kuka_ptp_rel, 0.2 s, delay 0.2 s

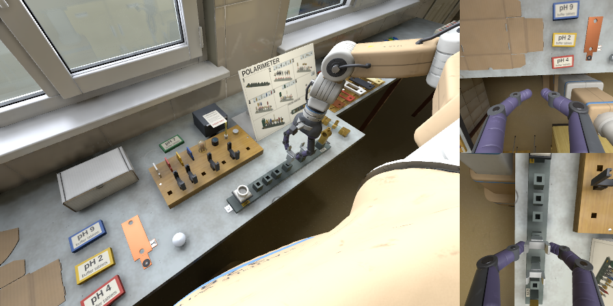R joints 94 77 -114 98 -66 7 111, 302 -471 123, 0 17 -98, 100 0 0, 33, tips 0 -24 145, 0 26 146. L joints 115 58 -107 137 -84 13 -102, 274 328 248, -2 0 -100, 0 -100 0, 14, tips 0 16 146, 0 -15 147. Torso joints 588. Base. Head -35 51. Camera 78 -45 651, 51 -36 -78, -58 -82 0

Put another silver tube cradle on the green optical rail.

R: GRIP(18.7)
L: GRIP(14.6)
